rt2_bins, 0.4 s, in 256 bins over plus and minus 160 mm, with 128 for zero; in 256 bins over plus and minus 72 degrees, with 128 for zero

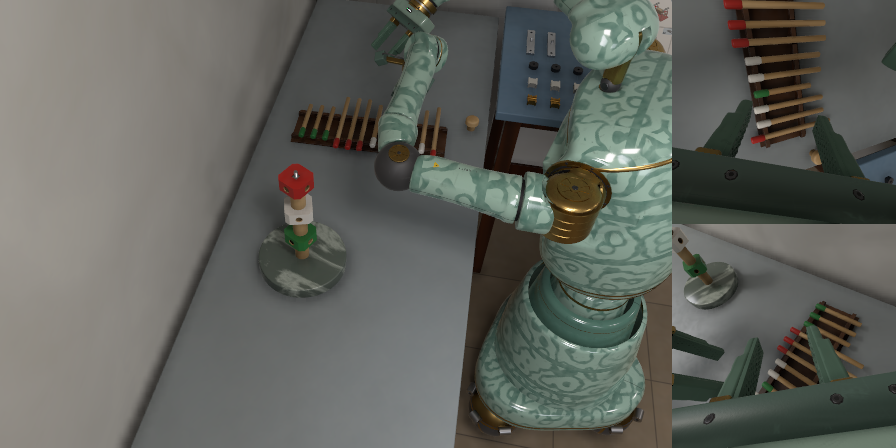R 652 -97 266, 37 69 -62, 88 -48 0, 46. L 565 -38 202, 32 -30 -90, -4 -95 30, 64. Base. Camera 87 1114 1232, 32 -55 -77, -87 -49 -1

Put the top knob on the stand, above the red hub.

0 128 128 128 128 128 128 147 128 128 128 128 128 128 108 118 133 111
